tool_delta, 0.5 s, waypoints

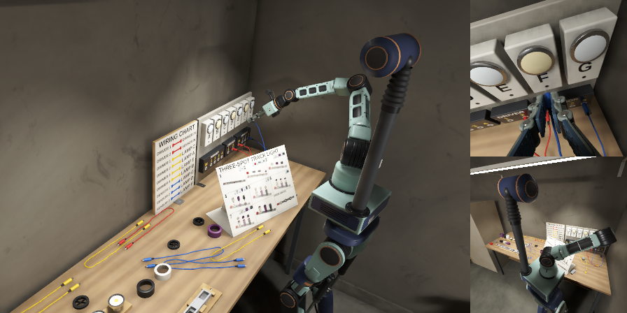R 171 784 1888, -65 68 35, 48 0 88, 11. Base. Camera 1036, 5 48 88, 99 -10 0

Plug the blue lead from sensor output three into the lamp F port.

R502500503500501500489 B500499500
